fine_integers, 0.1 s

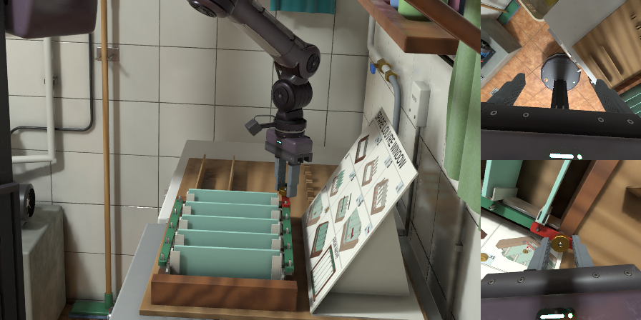R 345 -501 95, 0 0 -100, 21 98 0, 34. L 482 36 479, 0 0 -100, 0 -100 0, 110. Base. Camera -783 -1547 669, 65 69 -32, 73 -68 4
34539,-50074,9502,-3277,-31228,23,3407,48212,3601,47853,-31398,8,25,11000,0,0,0

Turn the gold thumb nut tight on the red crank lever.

34547,-50010,9485,2888,-31261,4,3406,48208,3590,47853,-31397,8,41,11000,9,3,1
